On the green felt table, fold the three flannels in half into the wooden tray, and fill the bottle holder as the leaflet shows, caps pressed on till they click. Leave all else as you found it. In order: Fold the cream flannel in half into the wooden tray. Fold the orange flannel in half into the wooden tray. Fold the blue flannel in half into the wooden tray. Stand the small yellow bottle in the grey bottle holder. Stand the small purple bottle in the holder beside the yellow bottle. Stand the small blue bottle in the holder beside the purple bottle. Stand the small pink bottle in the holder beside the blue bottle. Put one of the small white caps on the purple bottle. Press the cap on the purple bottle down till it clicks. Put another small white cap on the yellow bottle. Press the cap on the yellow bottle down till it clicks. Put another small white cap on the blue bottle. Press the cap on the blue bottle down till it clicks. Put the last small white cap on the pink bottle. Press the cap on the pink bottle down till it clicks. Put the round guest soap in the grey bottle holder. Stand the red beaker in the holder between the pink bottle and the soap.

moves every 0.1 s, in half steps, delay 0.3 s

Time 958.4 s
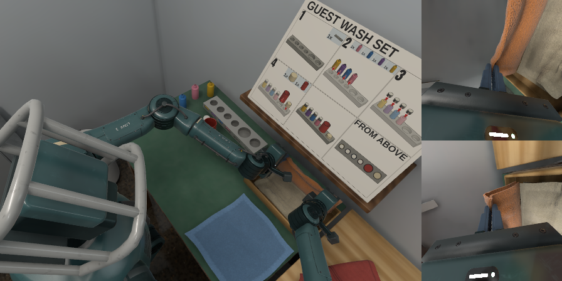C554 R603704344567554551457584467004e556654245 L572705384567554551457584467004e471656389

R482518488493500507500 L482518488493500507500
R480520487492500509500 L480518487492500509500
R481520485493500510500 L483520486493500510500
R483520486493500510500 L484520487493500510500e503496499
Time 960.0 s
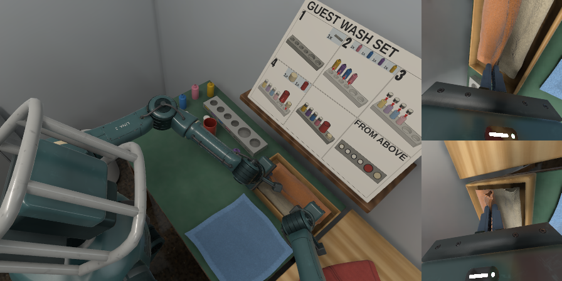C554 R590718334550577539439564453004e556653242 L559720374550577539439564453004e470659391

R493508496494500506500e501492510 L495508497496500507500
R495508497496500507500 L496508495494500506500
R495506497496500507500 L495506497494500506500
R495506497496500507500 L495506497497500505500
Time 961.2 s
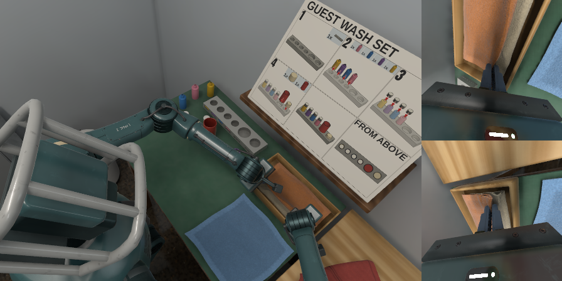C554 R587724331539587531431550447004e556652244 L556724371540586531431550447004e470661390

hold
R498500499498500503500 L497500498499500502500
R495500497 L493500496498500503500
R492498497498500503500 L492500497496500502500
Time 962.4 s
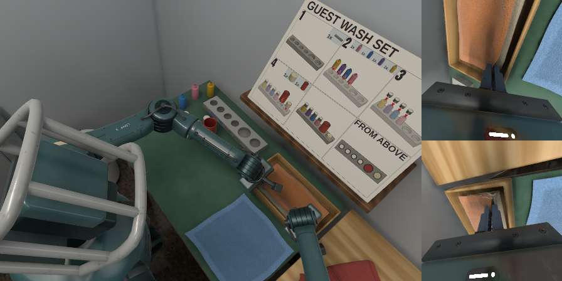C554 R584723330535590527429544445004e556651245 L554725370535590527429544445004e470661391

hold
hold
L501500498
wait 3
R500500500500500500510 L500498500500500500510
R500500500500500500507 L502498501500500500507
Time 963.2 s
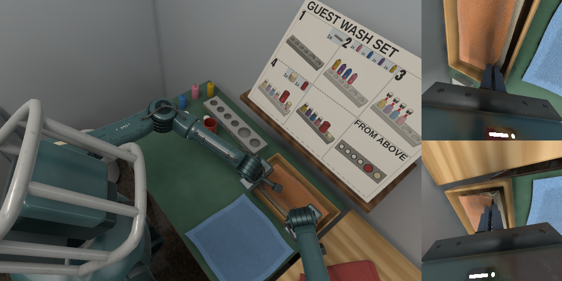C554 R585723330535590527429544445004e556651245 L554725370535590527429544445004e470661390

R500498500
L502498501500500500505
R502498501500500500505 L502498501
R502498501500500500511 L502498501500500500511
L502498501
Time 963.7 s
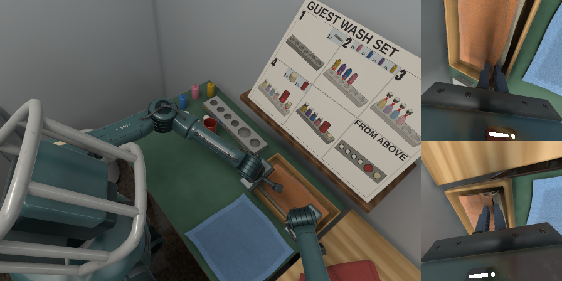C554 R585723330535590527429544445011e556651245 L554724370535590527429544445011e470661390

R502496501 L501496503
R500492500 L500492500
R497486498 L497486498499500502500
R494480494499500502500 L493478496498500503500e502478501
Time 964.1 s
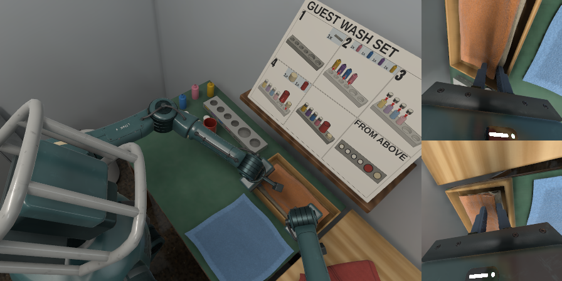C554 R585723330535590527429544445022e556651245 L554724370535590527429544445022e470661390

R491474492498500503505e497484493 L490474493498500503505e498478499
R488472489497500505500 L487474491497500505500
R484472487494500506503 L483474489497500505503
R478476483493500507500 L478474483496500507500
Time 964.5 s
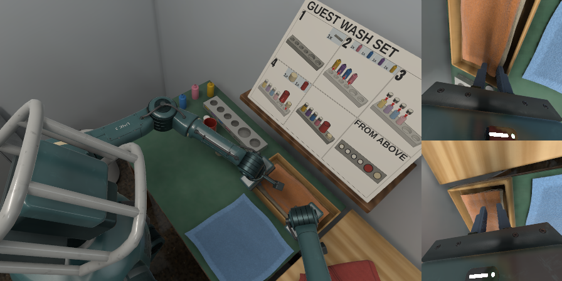C554 R584720330534590526428543445022e556650244 L554721370534590526429543445022e470659391

R474474481494500508503 L474474478493500510503
R472478477493500510500 L472476477492500512500
R472482474491500511500 L473480475493500510500
R475486476492500509500 L474488478493500510500
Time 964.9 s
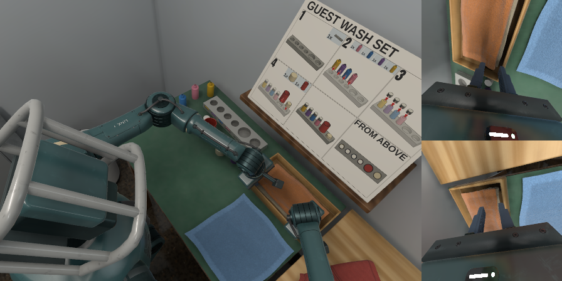C554 R580713327530593523426537443033e555646241 L549714366530593523427537443033e469655392

R476490479494500508503 L476490479492500509503
R481492482494500508500 L479494481493500507500
R484494484496500507500 L484496484497500505500
R491498492 L491498492498500503500
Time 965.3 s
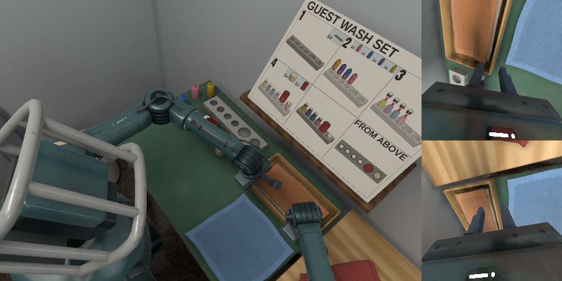C554 R575710322524595518424530442033e554644239 L544711362523595518424530442033e469653392

hold
hold
hold
R491502492496500502500 L491502492498500503500
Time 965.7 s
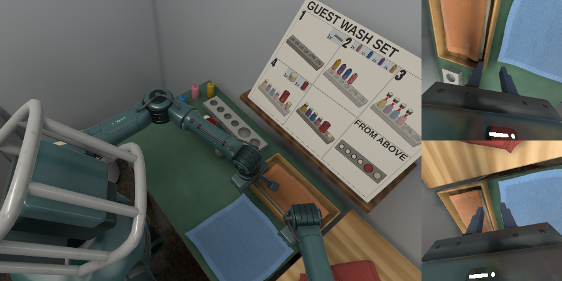C554 R571709319520597515423525441036e554644237 L541710358519597515423524441036e468653393

R481502482494500506503 L481502482497500505503
R475502476494500508500 L472504477496500507500
R470504473494500508503 L467506473494500508504e499498502
R463510466492500509500 L463510468493500510500
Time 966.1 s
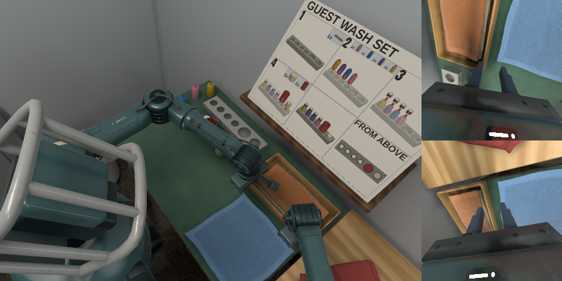C554 R571709318519597514423524441036e554644236 L540710358519597514423523441036e468653393

R458514462491500511500 L458512462492500512500
R456516458491500511500 L454516460491500511500
R453520459492500512500e493502478 L454520460491500511500
R456522461492500512500 L457522464493500510500
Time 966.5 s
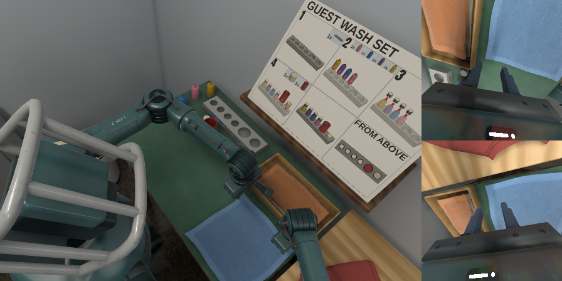C554 R564710312513599509422516440041e553644233 L533711352513599510422516440041e468654393

R463524466492500509503 L462526467494500508503
R468526472493500507500 L470526473496500507500
R474526478497500505500 L476526479496500507500
R479524481498500503500 L479524484497500505500
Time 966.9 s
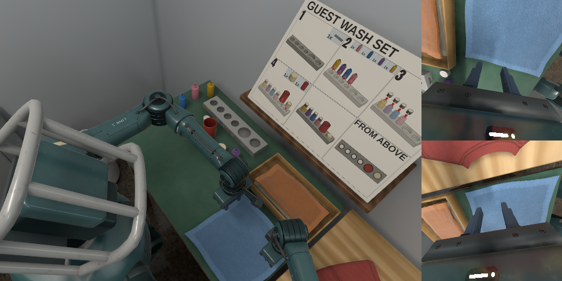C554 R554714303505600503421506439041e552645228 L523715343505600504421506439041e467657394

R486518486498500503500 L484518487498500503500
R493510493 L492510494e500500500
hold
hold
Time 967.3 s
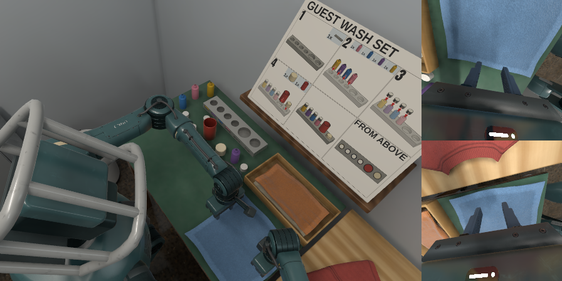C554 R548720298501600500421501439044e551648225 L518721338501600501421501439044e467661393

hold
R499506502 L500508500
R497514501 L500514500
R498524499 L500522500
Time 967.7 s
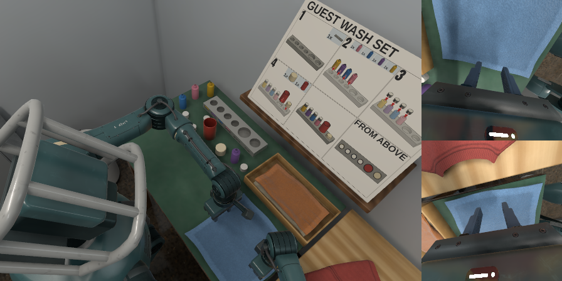C554 R547721297500600499421500439044e551648225 L516722337500600501421500439044e467661393

R498528499 L499528502498500499500
R497530498 L499532502
R497530498 L499530502
R498526499 L500524500
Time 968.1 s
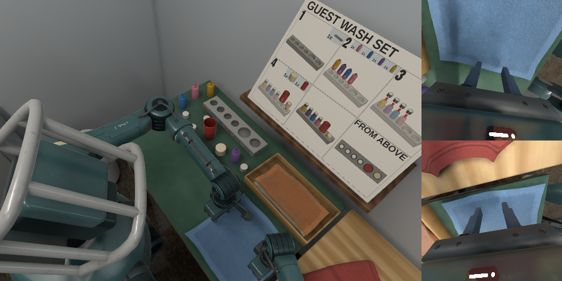C554 R547726297500600499421499439044e551650225 L516726338500600500421500439044e467664394

R498518499 L499518502
R497508501
L500502500
R500500500
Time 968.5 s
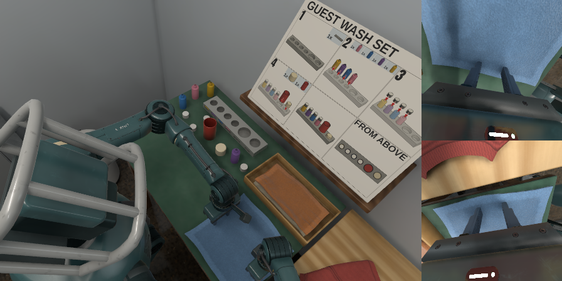C554 R546731297500600499421500439044e552652226 L516732338500600500421500439044e467667394

hold
L500500500
R500502500 L500502500
R500506500 L500506500
R500508500 L500506500
R500506500500500500497 L500506500499500502497
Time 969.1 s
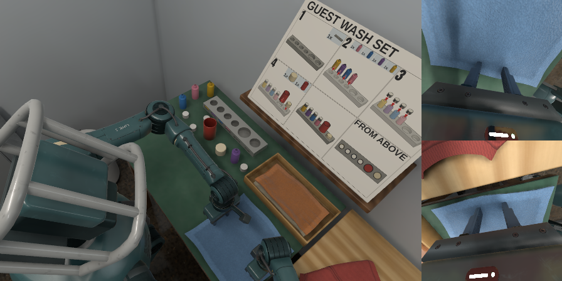C554 R546731297500600499421500439044e552652226 L516732338500600500421500439044e467667394

R500506500500500500496 L500506500499500502509
R500506500500500500510 L500506500
R500506500502500501503
hold
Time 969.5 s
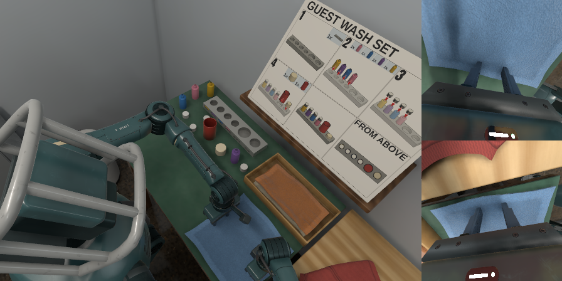C554 R546732297500600500421500439041e552652227 L516733338500600499421499439043e467668393

hold
hold
hold
hold
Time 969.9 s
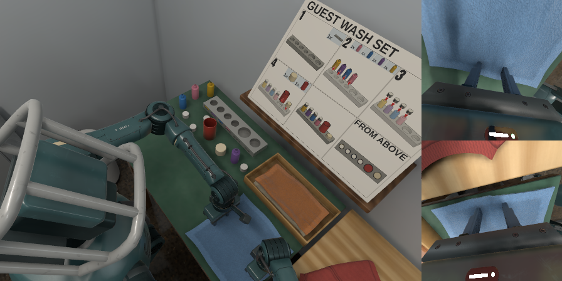C554 R546732297500600500421500439045e552653226 L516733338500600499421500439043e467668393

R501506498499500502491 L500506500500500500493
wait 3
R498506499500500500492 L500506500500500500492
hold
R498506499500500500497 L500506500500500500497
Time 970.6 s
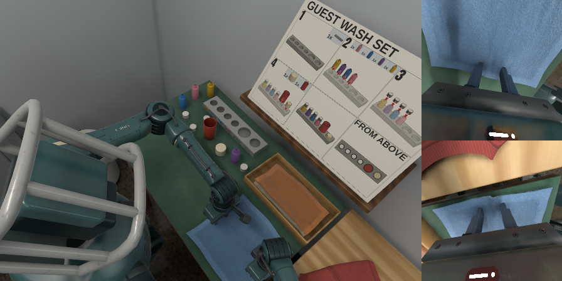C554 R546732297500600500421500439037e552653226 L516733338500600500421500439037e467668393

hold
R501506498499500502493 L500506500499500502493
hold
hold
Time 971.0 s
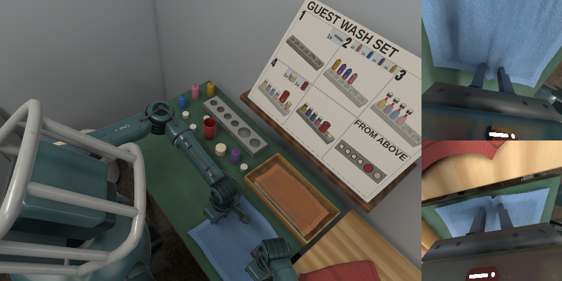C554 R546732297500600500421500439027e552653226 L516733338500600500421500439027e467668393

hold
R500506500500500500490 L497506501500500500490
hold
hold
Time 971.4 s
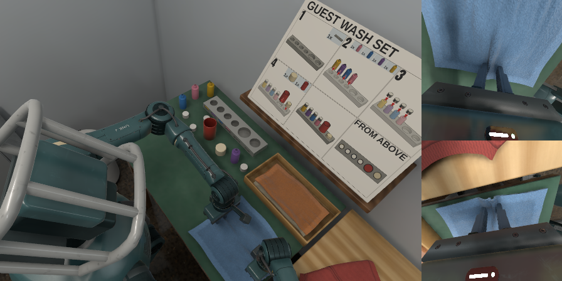C554 R546732297500600500421500439021e552653226 L516733338500600499421499439021e467668393

hold
R501506498500500500493 L500508500502500501494
R501504498500500500493 L500508500502500501494
R501506498 L497506498
hold
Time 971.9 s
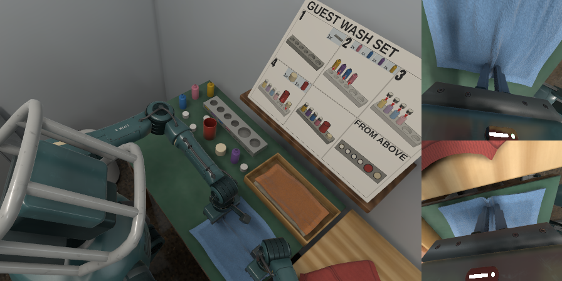C554 R546732297500600500421500439013e552653226 L516733338500600499421500439013e467668394

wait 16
L498508499
hold
hold
hold
L497506498
hold
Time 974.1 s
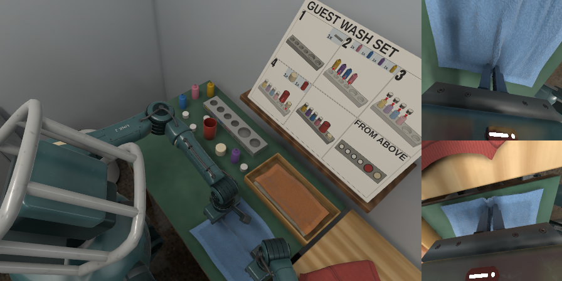C554 R546732297500600500421500439007e552653226 L516733338501600500421501439007e467668393

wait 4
L497508501
hold
hold
L498506499499500502500
hold
hold
hold
L496508499
hold
hold
hold
L498506499
hold
hold
hold
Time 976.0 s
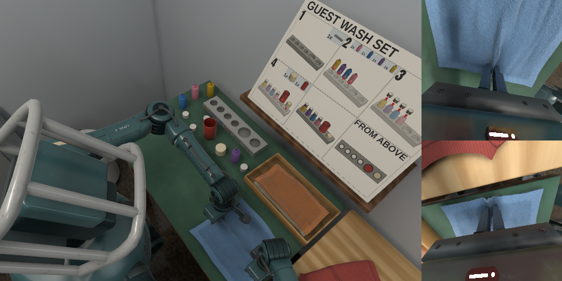C554 R546732297500600500421500439007e552653226 L516733338501600500421500439007e467668393

hold
L496508499
hold
hold
L498506499
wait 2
R501496498 L497498498
R503486499 L495488497
R502478501498502499500 L494480498499500502490
R502474501 L497474501
R501472503 L498472499
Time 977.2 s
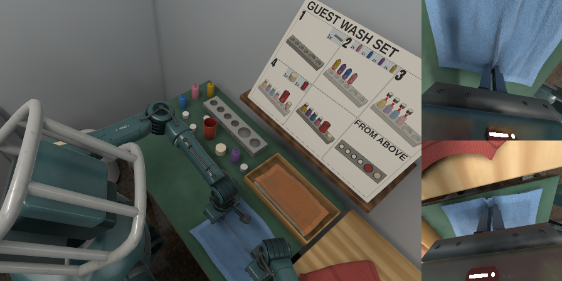C554 R546731297500600500421500439007e552652226 L516733338500600500421500439006e467668393

R502468501 L498468499
R502464501 L498464499
R502462501 L498462499502502501500
R501458503 L498458499
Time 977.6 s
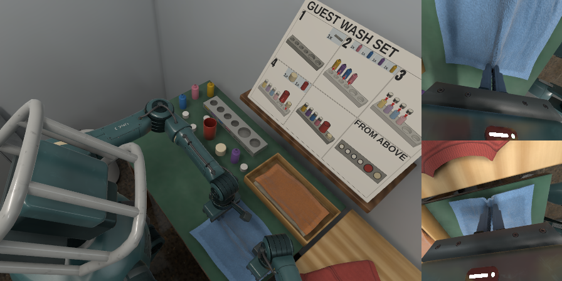C554 R546725297500600500420500439007e551650225 L516726337500600499421499439005e467664394

R502452504 L501452503501500498500
R504446505501500498500 L502446504502500497500
R504440505503500495500 L504440505503500495500
R504440505504500493500e493474493 L504440505505500496500
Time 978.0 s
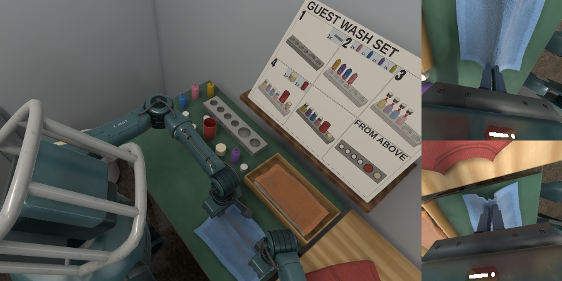C554 R547715298500600500420500439007e551647224 L515716337500600500421500439005e467660394

R507442507504500493500 L506442509506500494500e497456501
R511450509506500492500 L509448511508500491500
R514456514508500488500 L514456514509500489500
R522462522510500485500 L522462522510500485500
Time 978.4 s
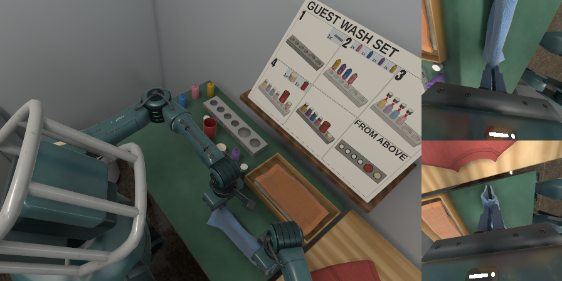C554 R548702299504600503420505440007e549643223 L517703339504600503421505439005e467652394

R531464530512500482500 L532466528512500482500
R534472532515500481500 L535472530515500481500
R537480532516500479500 L535480530516500479500
R534488528515500481500 L533488529515500481500
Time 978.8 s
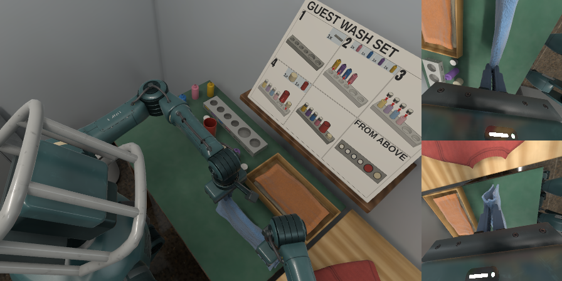C554 R552693304515598510422518440007e549640223 L521694343514598510422518440005e466645395

R530496527513500484500 L532494528513500484500
R528498526510500485500 L530498527513500484500
R528498523510500485500 L528498523510500485500
R524498521511500488500 L524498521509500487500
